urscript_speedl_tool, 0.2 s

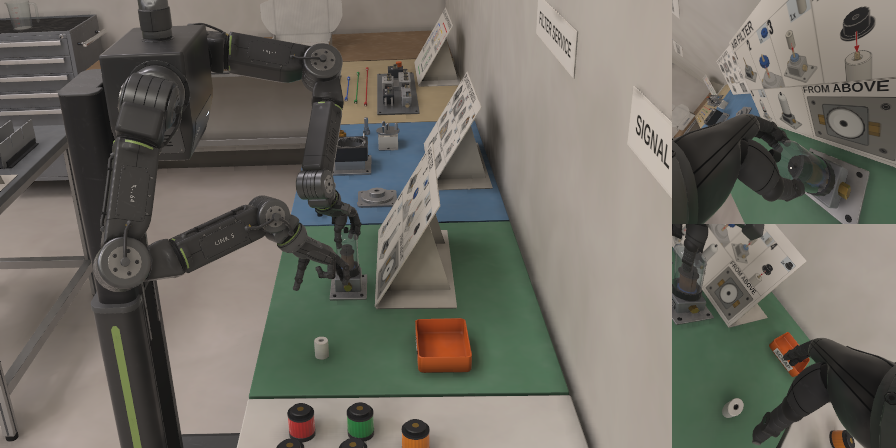R -73 821 1475, 0 100 0, 97 0 23, 81, tips 13 -11 103, 20 89 104, 5 90 105, -8 34 56, -18 33 50. L -17 868 1767, 0 100 0, -56 0 -83, 45, tips 11 -9 105, 21 -67 105, 5 -68 105, -8 -33 50, -18 -33 45. Base. Camera 1002, -2 42 91, 100 5 0

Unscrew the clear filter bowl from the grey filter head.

speedl(in_tool([0.001, -0.001, -0.001, 0.00, 0.00, 0.00]), a=5) # right
rq_move(0) # right
set_thumb([0.000, 0.000, 0.000]) # right
set_index([0.000, 0.000, 0.000]) # right
set_middle([0.000, 0.000, 0.000]) # right
set_ring([0.000, 0.000, 0.000]) # right
set_little([0.000, 0.000, 0.000]) # right
speedl(in_tool([-0.005, 0.003, -0.001, 0.00, 0.01, -2.01]), a=5) # left
rq_move(157) # left
set_thumb([0.004, 0.022, 0.005]) # left
set_index([0.000, -0.010, 0.004]) # left
set_middle([-0.001, -0.009, 0.005]) # left
set_ring([0.000, -0.004, -0.006]) # left
set_little([-0.001, -0.005, 0.000]) # left
set_base([0.000, 0.000, 0.00])
